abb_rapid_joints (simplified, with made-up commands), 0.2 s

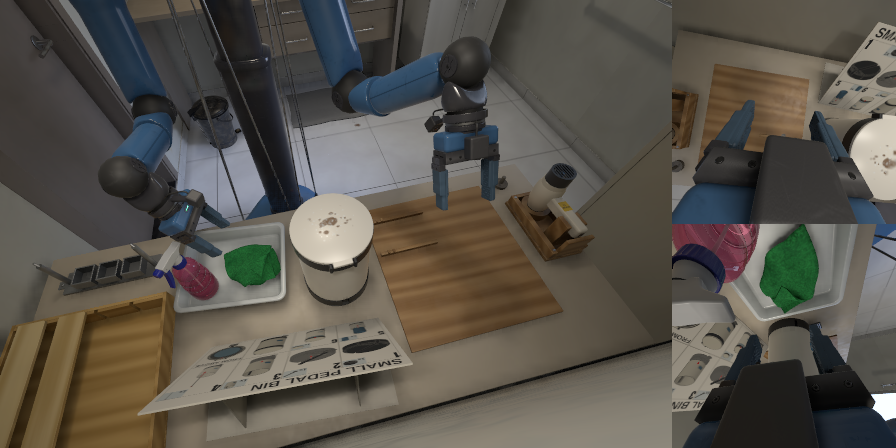R joints -10 9 101 25 -99 113, 497 -43 973, 9 44 -89, -99 11 -4, 70. L joints 34 20 109 16 -97 -22, 562 474 1112, 57 7 -82, 11 -99 0, 80. Torso joints 786. Base. Camera 891 220 1560, -56 2 -83, 10 99 -5
T_ROB_R: MoveAbsJ [-10.4,9.0,101.1,25.2,-98.7,112.6], v10, fine, tool0;
T_ROB_R: g_MoveTo 70.2;
T_ROB_L: MoveAbsJ [34.4,20.4,108.8,15.6,-97.2,-21.8], v10, fine, tool0;
T_ROB_L: g_MoveTo 80.2;
Set_torso [786.3];
Set_base [0.0,0.0,0.0];

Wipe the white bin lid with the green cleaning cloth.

T_ROB_R: MoveAbsJ [-18.5,10.6,93.1,12.8,-96.2,114.0], v300, fine, tool0;
T_ROB_L: MoveAbsJ [34.5,20.4,108.8,15.7,-97.2,-21.8], v10, fine, tool0;
Set_base [0.0,0.1,0.0];
